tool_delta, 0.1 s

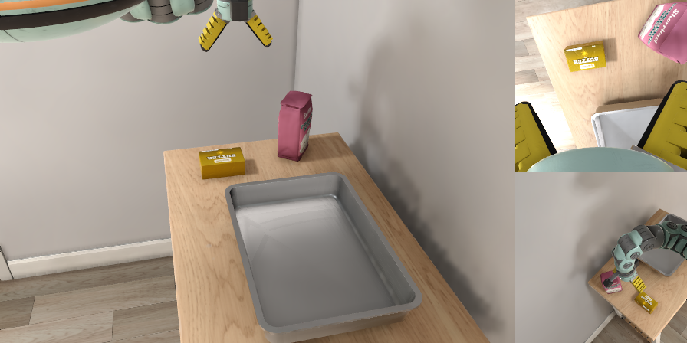R -43 327 917, 0 100 0, 98 0 21, 87. Camera 1486, 0 57 82, 100 -1 0

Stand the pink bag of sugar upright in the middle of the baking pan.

R500507503500501504500
